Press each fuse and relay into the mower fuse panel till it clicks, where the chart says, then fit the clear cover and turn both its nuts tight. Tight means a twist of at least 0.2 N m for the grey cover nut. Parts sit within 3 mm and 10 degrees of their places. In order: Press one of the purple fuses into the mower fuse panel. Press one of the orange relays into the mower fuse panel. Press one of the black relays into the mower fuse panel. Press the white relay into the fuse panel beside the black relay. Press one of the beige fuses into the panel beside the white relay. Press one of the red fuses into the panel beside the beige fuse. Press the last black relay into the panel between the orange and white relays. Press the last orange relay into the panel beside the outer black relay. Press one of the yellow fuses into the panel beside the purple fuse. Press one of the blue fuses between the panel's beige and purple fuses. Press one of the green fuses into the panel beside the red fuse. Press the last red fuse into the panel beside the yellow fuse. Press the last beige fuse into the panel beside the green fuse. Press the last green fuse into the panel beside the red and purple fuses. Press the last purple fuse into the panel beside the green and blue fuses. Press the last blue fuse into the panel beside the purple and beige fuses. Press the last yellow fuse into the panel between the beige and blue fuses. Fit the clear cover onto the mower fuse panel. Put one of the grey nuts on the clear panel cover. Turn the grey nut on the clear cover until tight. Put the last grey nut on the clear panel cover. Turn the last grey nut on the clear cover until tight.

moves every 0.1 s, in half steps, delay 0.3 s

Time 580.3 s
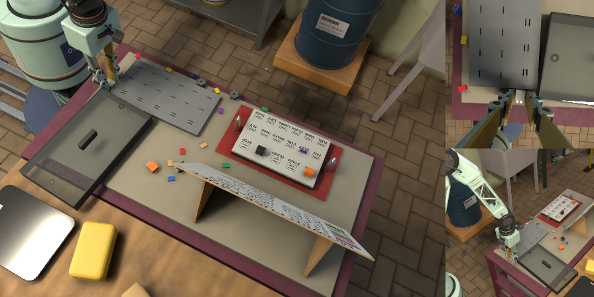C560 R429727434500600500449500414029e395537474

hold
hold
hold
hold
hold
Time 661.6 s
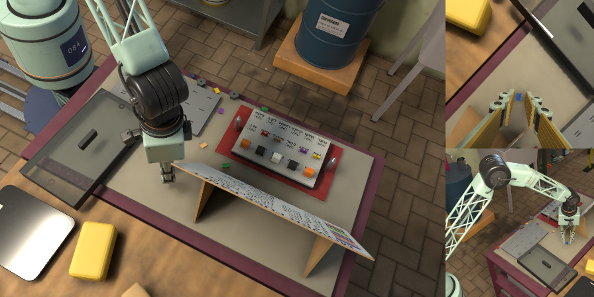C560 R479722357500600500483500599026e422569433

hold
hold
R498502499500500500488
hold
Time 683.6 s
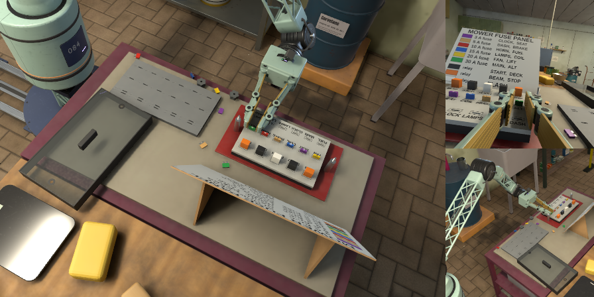C560 R538720398457510410410500543026e501620490

R497426503500502496500
R485424511502506486500
R473438519503510471500
R455464531502518453500
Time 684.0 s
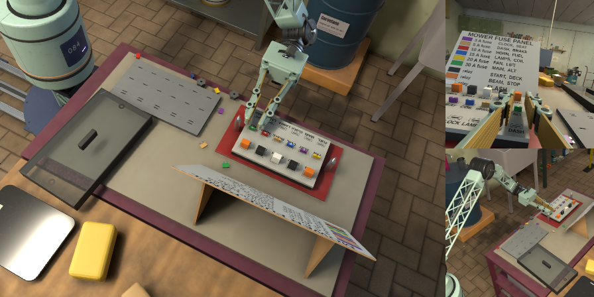C560 R538712398457511410410500543026e497613490

R440488541501528438500
R431506548500536431500
R427510548499542428500
R428514549497548428500
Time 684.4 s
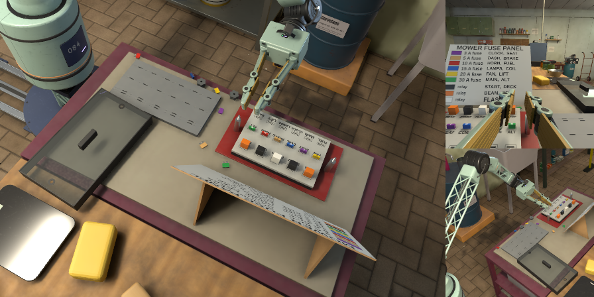C560 R531701403454522414416522550026e488597493

R428512549496554429500
R430512549497558432500
R431514548496560436500
R432512546495564438500
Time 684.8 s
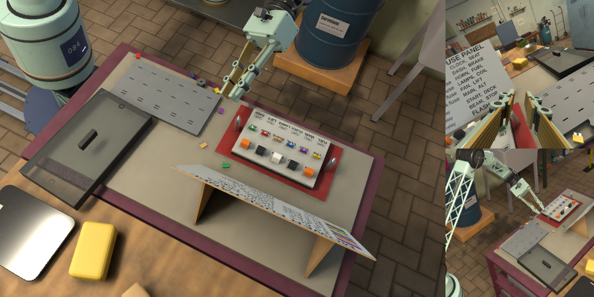C560 R517703413449544426454559567026e476582494

R434512545494566441500
R435510543494568446500
R435512543493570448500
R437512544492572451500
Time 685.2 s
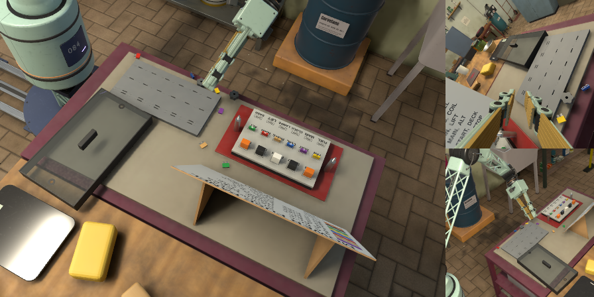C560 R503706422448564443512571569026e463569492

R437510544493574454500
R440510542494574457500
R438510542493576458500
R438510542492578462500
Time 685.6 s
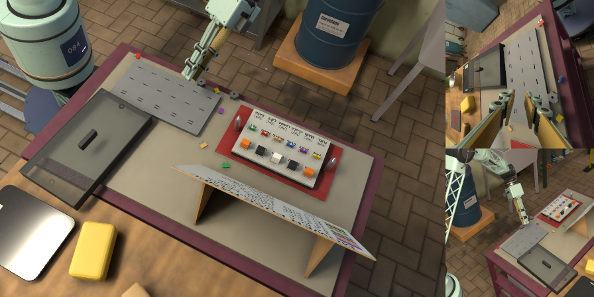C560 R490708432452578461565562544026e449558490

R438510542491578464500
R440510541492578467500
R440510541494580467500
R441510539495580470500
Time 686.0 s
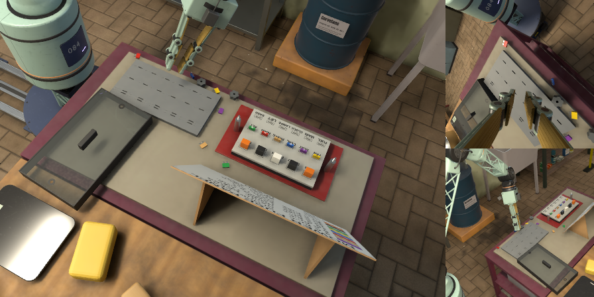C560 R478710440460589477592540497026e434548490

R441508539496580472500
R444508538495580474500
R444508538497582475500
R443508539498582478500
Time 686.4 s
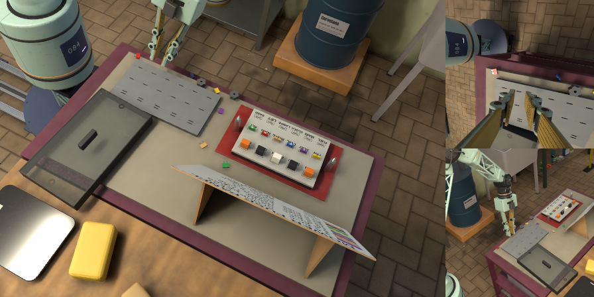C560 R466712449473596489582517445026e418540491

R444508538498580478500
R446510537499578480500
R447512535500574483500
R459518527501560487500
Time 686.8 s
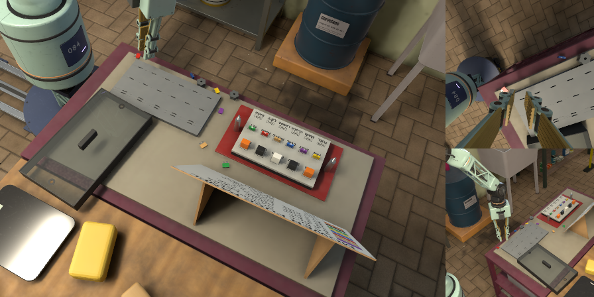C560 R454714457487599497539503408026e403534494

R470524520501542492500
R485524511502524496500
R493520506
R499510502
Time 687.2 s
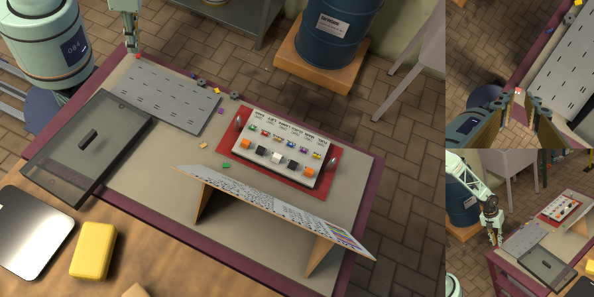C560 R445717464499600500492499400026e395531496

hold
R500500500500500500500
hold
hold
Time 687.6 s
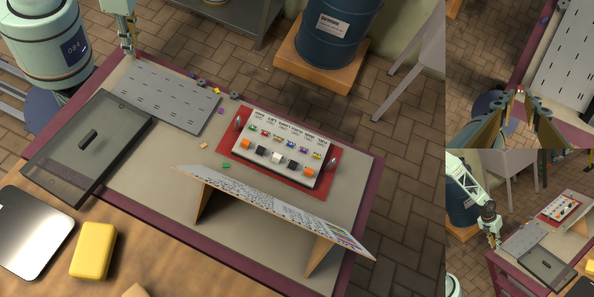C560 R443721465500600500485500401026e397532495

R500506500
R503514499
R503524499
R502528501500498500500
R499526502
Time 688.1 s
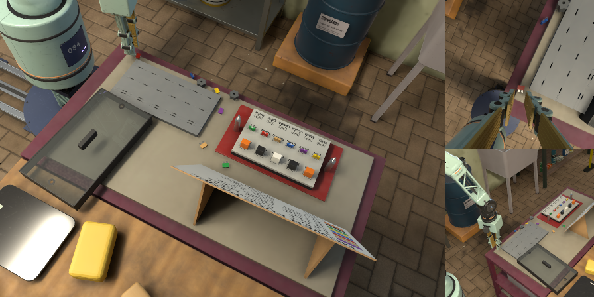C560 R443721465500600500485500401026e398533494

R500518500
hold
hold
hold
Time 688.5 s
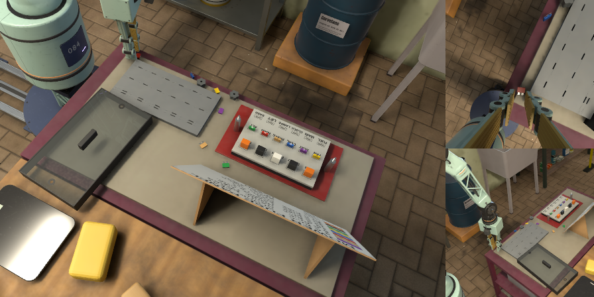C560 R444727465500600500486500401026e403535491

R502502501500500500488
hold
hold
hold
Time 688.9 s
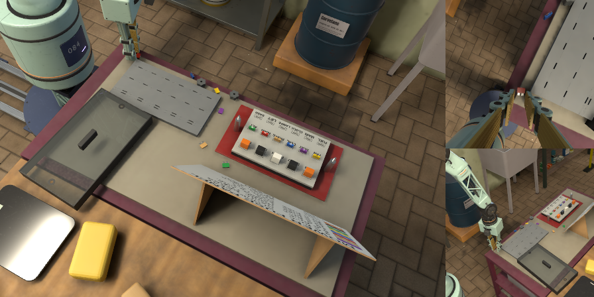C560 R444727465500600500486500401024e403535491

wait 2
R500494500
R500484500
R502476494
R506474485
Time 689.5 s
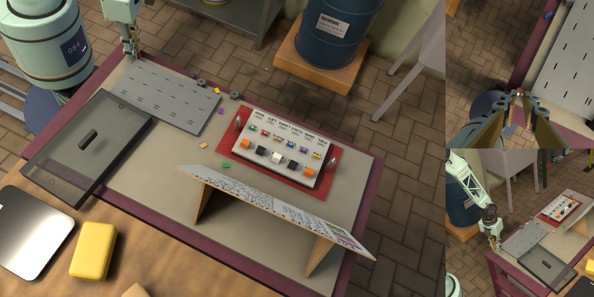C560 R444727465500600500486500401018e403535491

R514482467
R520492450
R523502443
R520508450
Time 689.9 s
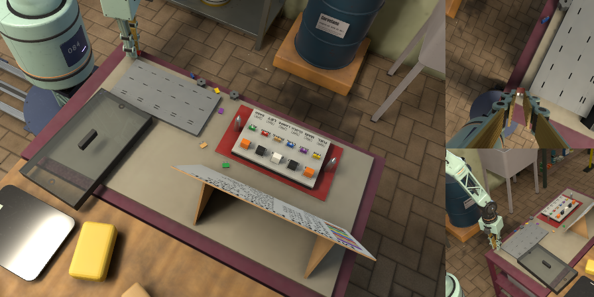C560 R444723463500600500486500401018e399533493

R513512468
R505512489
R500508500
R499502502498500499510
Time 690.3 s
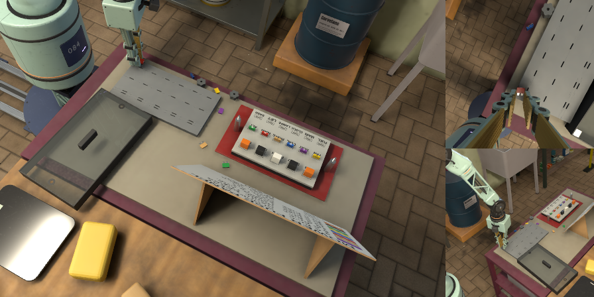C560 R449723452500600502486501401018e403536486

R500500500500500500507
hold
hold
hold
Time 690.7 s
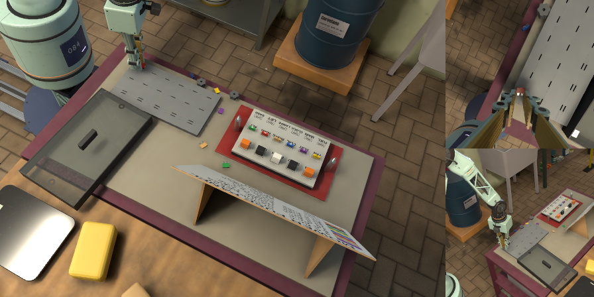C560 R449724452500600500486500401018e404536486

R506500500
R513498499
R525496497
R532496496
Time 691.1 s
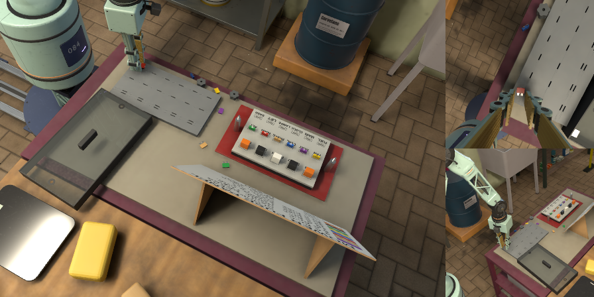C560 R449724451500600500486500401025e404536486

R532498496
R523500496
hold
hold
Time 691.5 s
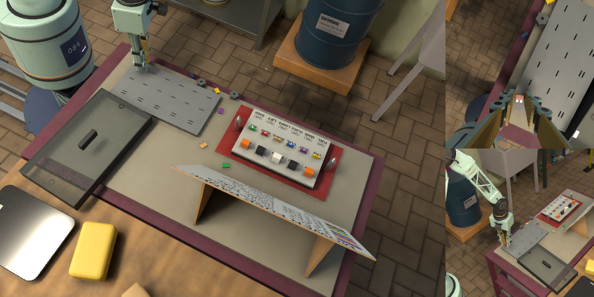C560 R455723451499600500485500401025e407537485

hold
hold
hold
R502504501
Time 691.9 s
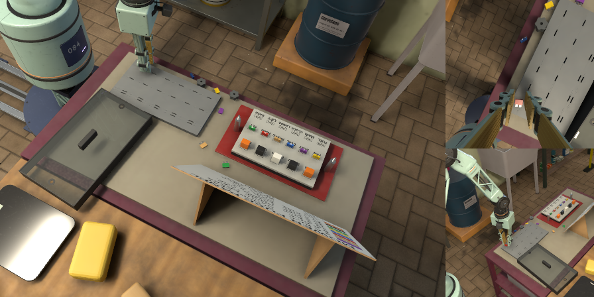C560 R457723450500600500486500401025e407537485

R502508501
hold
hold
R500502500500500500475
hold
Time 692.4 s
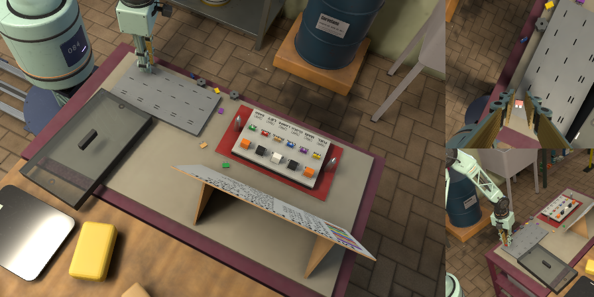C560 R457724450500600500486500401025e408538485

hold
hold
R500502500
hold
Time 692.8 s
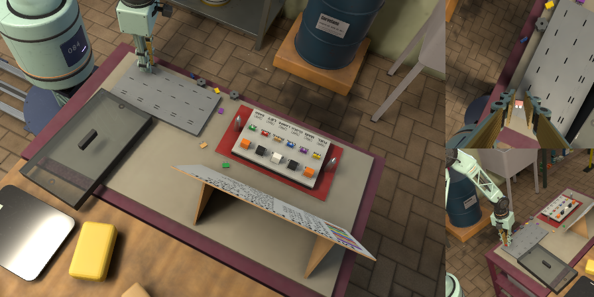C560 R457724451500600500486500401018e408538485

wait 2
R500492500
R500478500
R505460498500494500500
R513452494499486502500
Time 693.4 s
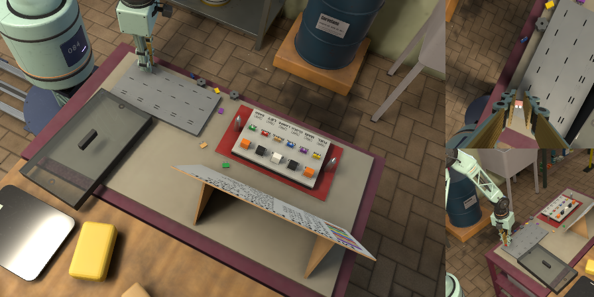C560 R457724451500600500486500401017e408538485

R526458489500468506500
R542470481498450510500
R559484472498434514500
R568494469498424516500
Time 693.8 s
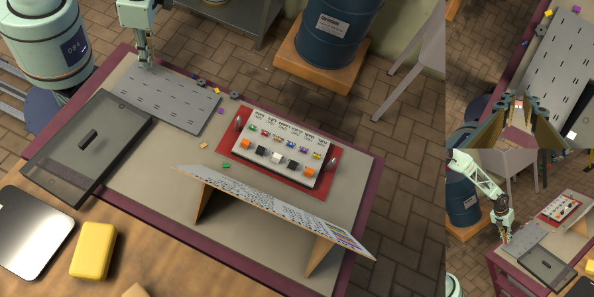C560 R458716450500600499492499400017e403535489

R574502467497420518500
R572502467497418518500
R573502465497418518500
R574500465497418518500
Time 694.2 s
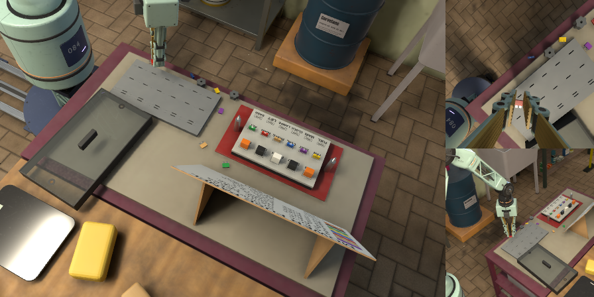C560 R468712445492600497533500406017e411538487

R576502466497420523500
R574502465497420524500
R577502464498420527500
R575500464499420528500
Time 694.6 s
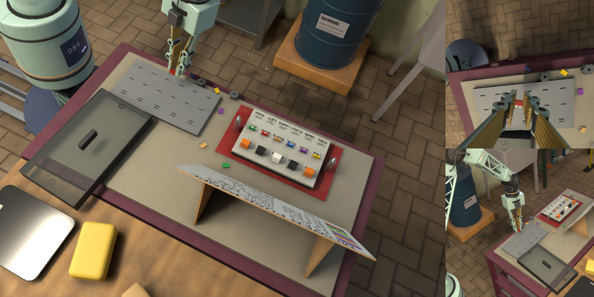C560 R485712437480597488583510445017e430547485

R577500464498422532500
R578502462497422533500
R582502464496424535500
R580500461498426538500
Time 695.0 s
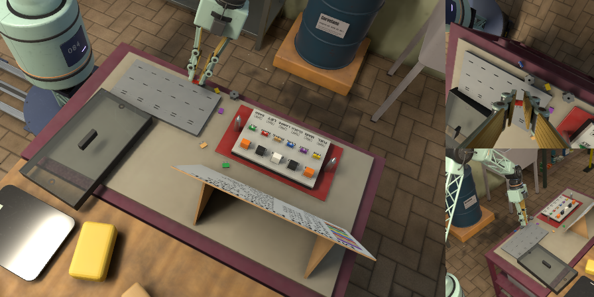C560 R500712430471593476596529497017e446557484

R582500462498428542500
R583500460498428547500
R585502461498430549500
R585502461497432550500
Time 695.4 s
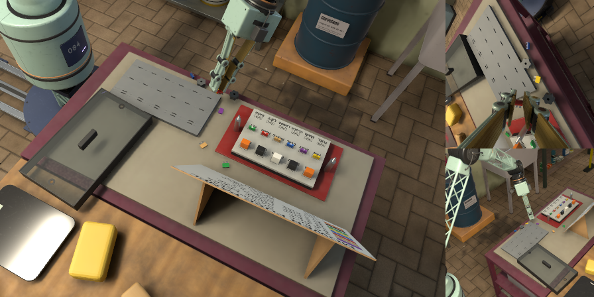C560 R515712423465586462578549539017e457566486

R587500460495434554500
R588500458495436556500
R591500457495440561500
R592500455493444564500
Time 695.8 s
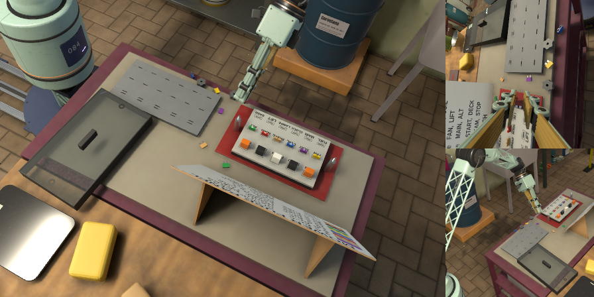C560 R534712414459572444523568570017e477585488

R596502455492448568500
R596500455491450570500
R593502456491456570500
R591500457490462567500
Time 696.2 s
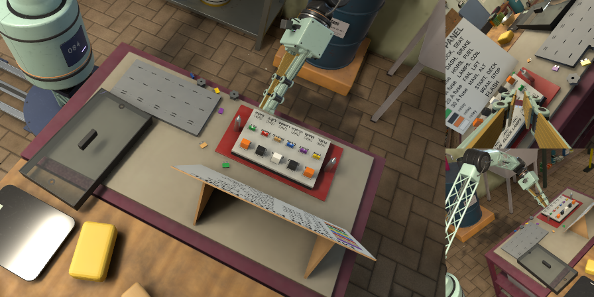C560 R552711405457555428465563569017e493606489

R586502459490470563500
R577504464489476558500
R572506467491480555500
R563512472491484548500
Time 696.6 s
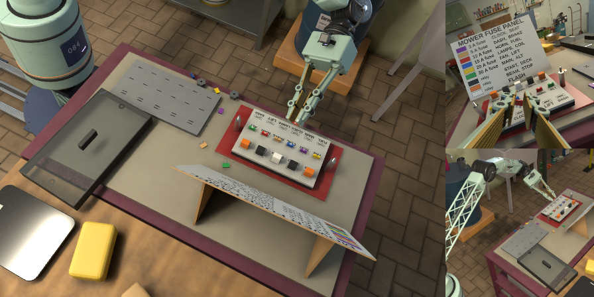C560 R571711396456534417424536555017e506634489

R554520474490488541500
R533524483489490526500
R516522492490492513500
R505510498
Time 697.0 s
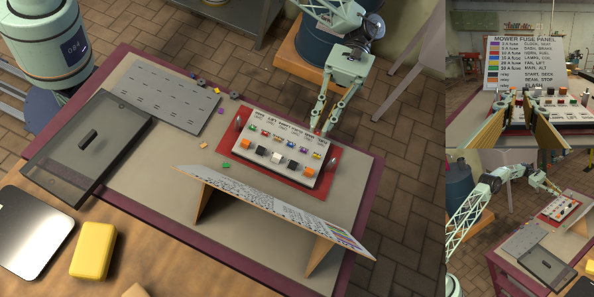C560 R585712390455518412412506547017e513665487

hold
R500502500
hold
hold
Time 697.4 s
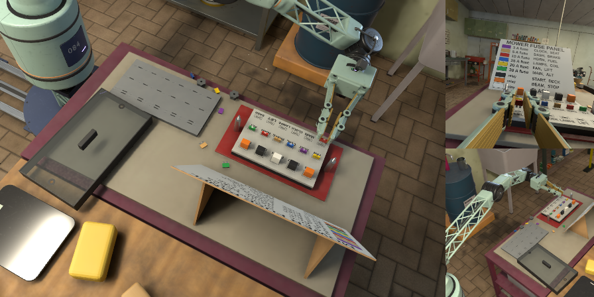C560 R588716388458509410410500543017e514671488

hold
R499504497
R497508497
R497510497
R498508499
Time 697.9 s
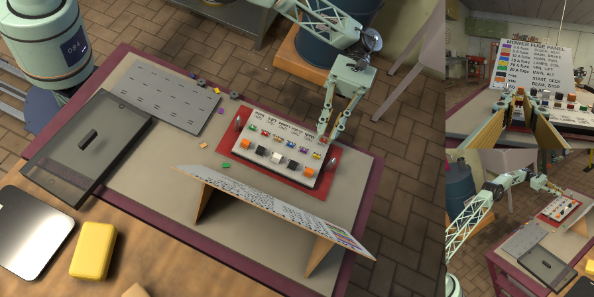C560 R588716388457510410410500543017e514671487

R500508500
R500510500
R500518500
R500522500
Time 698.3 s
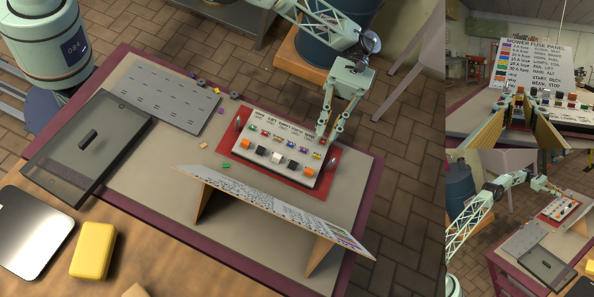C560 R587717387457510410410500543017e514671487

R500526500502500501500
R501528498
hold
R499522497
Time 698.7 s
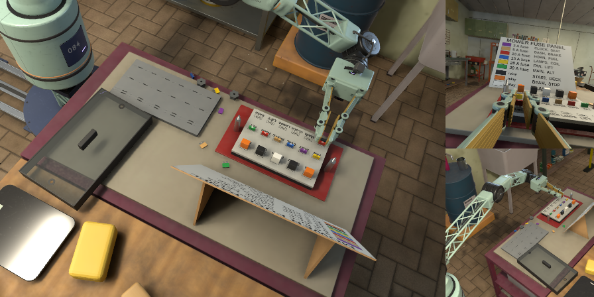C560 R587719388457509410410501543017e514674487

hold
hold
R499512497
R499502497504500500510
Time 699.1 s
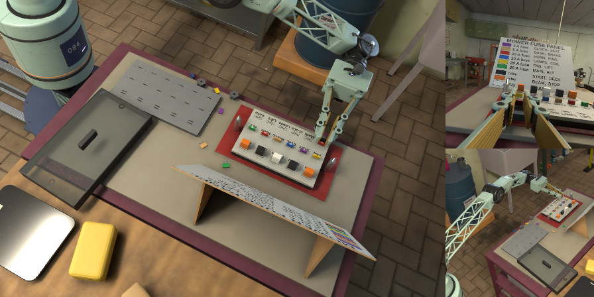C560 R587720388457508410410501543017e514675487

R499500497504500500508
hold
hold
hold
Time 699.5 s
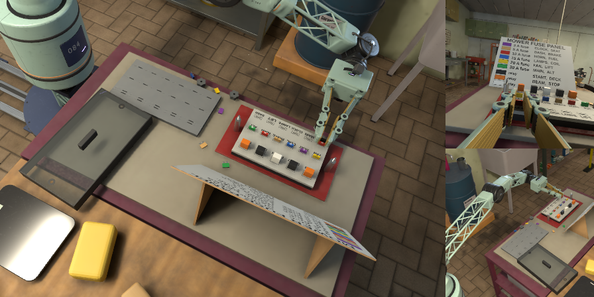C560 R587720388458509410410500543021e514673487

R502488501
R500472500
R499446502
R496428500504500502500
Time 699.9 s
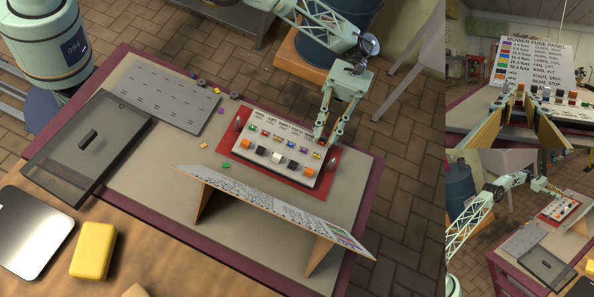C560 R587720387457510410410500543026e514672487

R486426498513502505500
R469436496525502512500
R450462495539500520500
R435482495552498526500
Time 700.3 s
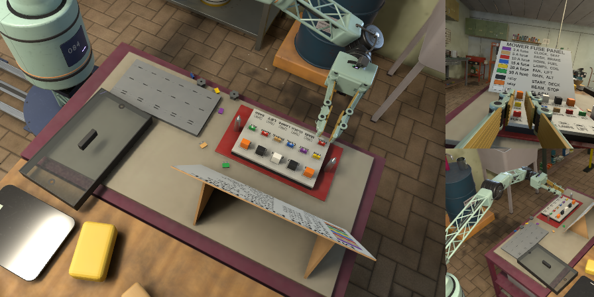C560 R587708388458511410410498543026e513660487

R425500493560498527500
R419508491566496524500
R417512492571494522500
R412510493573492517500
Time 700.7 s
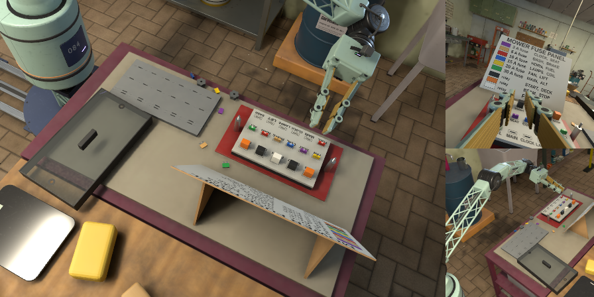C560 R576701387456528415411473537026e505634484

R409512491575490513500
R402512491577486507500
R398514491577484501500
R396512490574482493500
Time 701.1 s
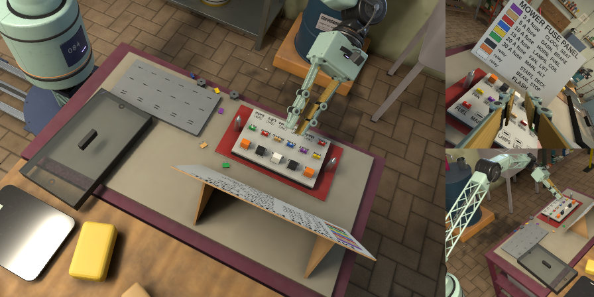C560 R559704385454556431416447513026e491610476

R396512490569480485500
R392512489565480479500
R388510489559478472500
R390514488555478466500
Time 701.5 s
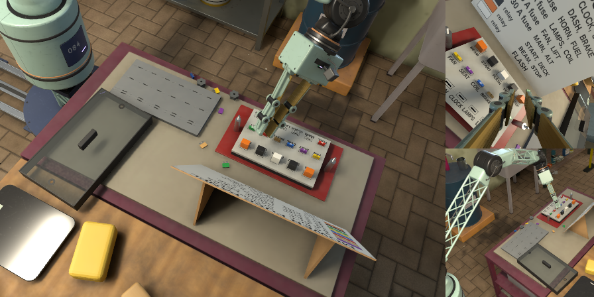C560 R538707384461583459418449474026e470587464

R394520489543482463500
R408532488531486465500
R437542492521492476500
R462546493512496486500
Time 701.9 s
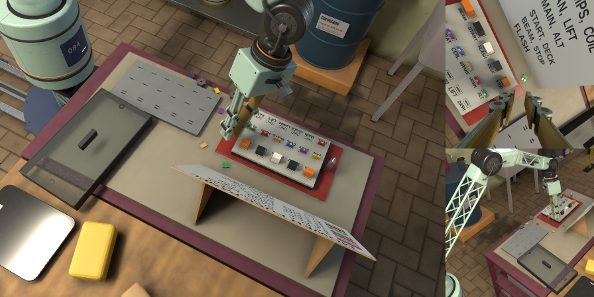C560 R516709383483598488418480447026e443569453

R488540497
R496528500
R500512500500500500500
hold
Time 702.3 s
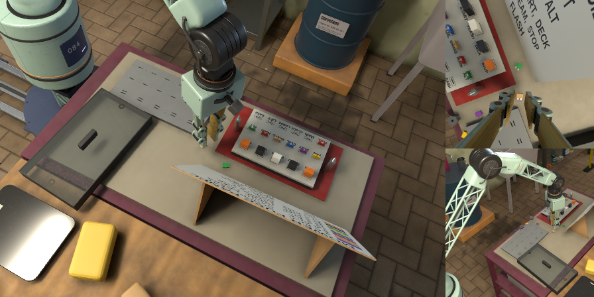C560 R504718381500600500420500440026e434566447

hold
hold
R502508501
R502516501
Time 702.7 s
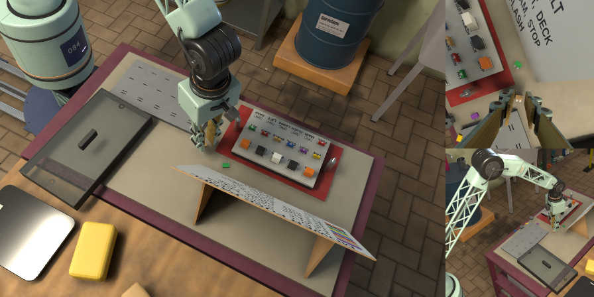C560 R503720381500600500420500440026e434566447

R502526501500498500500
R502528501
R502526501
R502518501
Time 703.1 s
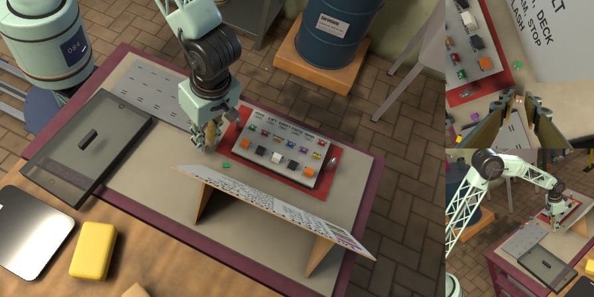C560 R504723381500600500420500440026e436568446

R500508500
R500504500500500500490
R500504500500500500490
R500504500500500500490
